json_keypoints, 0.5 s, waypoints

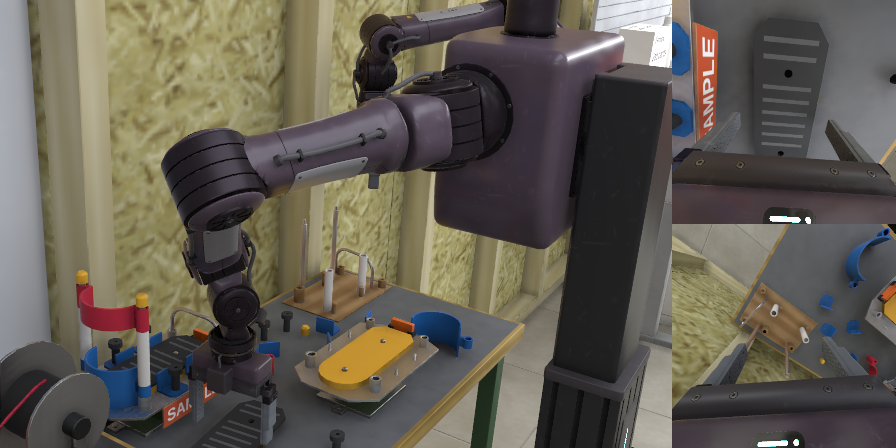R 467 -271 280, 0 -1 -100, -65 76 -1, 95. L 345 312 42, 0 0 -100, -99 -14 0, 110. Base. Camera -336 1147 760, 49 -80 -34, -84 -54 5
{"right": {"points": [467.0, -270.4, 399.7, 504.5, -315.3, 280.0, 430.0, -227.2, 279.3]}, "left": {"points": [344.6, 312.5, 162.2, 280.4, 303.2, 42.1, 409.1, 321.4, 42.2]}, "base": [0.0, 0.0, 0.000]}

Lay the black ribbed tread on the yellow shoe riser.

{"right": {"points": [467.0, -270.4, 399.7, 504.5, -315.2, 280.0, 429.9, -227.1, 279.3]}, "left": {"points": [344.9, 308.2, 140.8, 280.4, 299.6, 20.8, 409.2, 317.9, 20.8]}}
